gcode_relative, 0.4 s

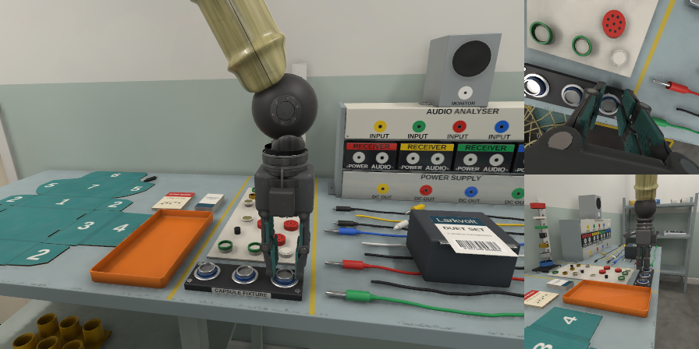R 393 -599 40, -1 0 -100, -46 -89 1, 30. Base. Camera 5 -450 316, 91 -27 -31, -29 -96 -3

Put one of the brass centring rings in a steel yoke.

G91 G1 X28.6 Y-7.9 Z19.0 A0.2 B0.0 C0.5 S24.5
